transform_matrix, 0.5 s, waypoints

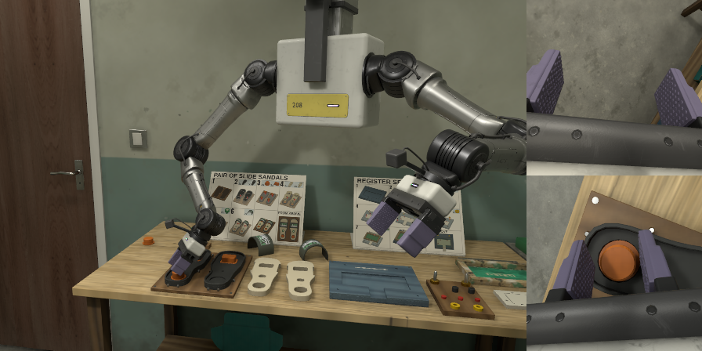R 390 -321 61, 52 -38 -76, -59 -81 0, 46. L 565 376 355, 45 -45 -77, -71 -71 0, 94. Base. Camera 1224 532 576, -83 -53 -19, -54 84 1
right matrix: 0.617 -0.590 0.520 0.390 -0.450 -0.807 -0.383 -0.321 0.646 0.003 -0.764 0.061; gripper: 0.046
left matrix: 0.545 -0.706 0.452 0.565 -0.545 -0.708 -0.450 0.376 0.638 -0.001 -0.770 0.355; gripper: 0.094
base: 0.000 0.000 0.000

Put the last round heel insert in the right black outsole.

right matrix: 0.524 -0.746 0.411 0.350 -0.593 -0.666 -0.453 -0.396 0.612 -0.006 -0.791 0.098; gripper: 0.049
left matrix: 0.545 -0.706 0.452 0.565 -0.544 -0.708 -0.450 0.375 0.638 -0.001 -0.770 0.355
